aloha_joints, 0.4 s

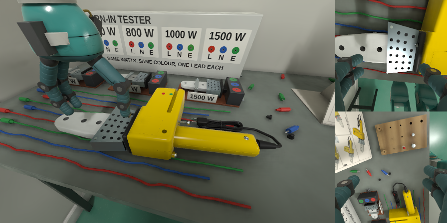R joints 112 89 -95 108 -70 85 47, 418 -334 267, 1 2 -100, -99 13 -1, 104, tips 0 -61 145, 12 60 147, -12 60 147. L joints 78 68 -75 129 -97 81 -8, 342 190 99, -1 0 -100, 8 -100 0, 90, tips 0 54 146, 12 -53 147, -12 -53 147. Torso joints 481. Base. Head 14 40. Camera 191 20 245, 75 18 -64, 23 -97 0
[1.357, 1.188, -1.301, 2.247, -1.686, 1.406, -0.133, 0.71, 0.000, 0.054, 0.146, 0.012, -0.053, 0.147, -0.012, -0.053, 0.147, 1.962, 1.559, -1.657, 1.893, -1.217, 1.476, 0.812, 0.82, 0.000, -0.061, 0.145, 0.012, 0.060, 0.147, -0.012, 0.060, 0.147, 0.481, 0.000, 0.000, 0.000, 0.237, 0.697]

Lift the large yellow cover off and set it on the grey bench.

[1.360, 1.191, -1.298, 2.251, -1.685, 1.407, -0.131, 0.71, 0.000, 0.054, 0.146, 0.012, -0.053, 0.147, -0.012, -0.053, 0.147, 2.004, 1.440, -1.652, 1.942, -1.200, 1.438, 0.683, 0.83, 0.000, -0.061, 0.145, 0.012, 0.060, 0.147, -0.012, 0.060, 0.146, 0.480, 0.000, 0.000, 0.000, 0.237, 0.697]
